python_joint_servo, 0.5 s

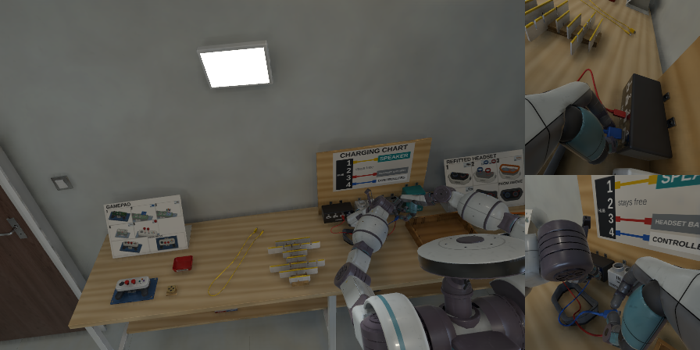R joints 94 49 -72 82 108 -43 2, 848 -170 920, -16 55 -82, 91 41 9, 0, tips 25 42 133, 27 70 136, 9 55 85. L joints 82 -1 -45 57 -6 -97 162, 975 24 838, 73 -4 -69, 29 -88 36, 0, tips 18 -51 150, 26 -65 153, 9 -56 78. Torso joints 433. Base. Camera -429 481 2186, 82 0 -57, -9 -99 -12
right.servo_j([1.644, 0.850, -1.258, 1.423, 1.883, -0.750, 0.031])
right.gripper.move(0.000)
right.move_thumb(0.025, 0.042, 0.133)
right.move_index(0.027, 0.070, 0.136)
right.move_middle(0.009, 0.055, 0.085)
left.servo_j([1.423, -0.025, -0.778, 0.997, -0.102, -1.688, 2.819])
left.gripper.move(0.000)
left.move_thumb(0.018, -0.051, 0.150)
left.move_index(0.026, -0.065, 0.153)
left.move_middle(0.009, -0.056, 0.078)
torso.move(0.433)
base.move(0.000, 0.000, 0.000)

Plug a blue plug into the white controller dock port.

right.servo_j([1.644, 0.849, -1.258, 1.421, 1.883, -0.750, 0.030])
right.move_thumb(0.024, 0.044, 0.133)
right.move_index(0.027, 0.067, 0.134)
left.servo_j([1.440, -0.031, -0.768, 0.965, -0.085, -1.683, 2.792])
left.move_thumb(0.023, -0.063, 0.146)
left.move_index(0.028, -0.052, 0.147)
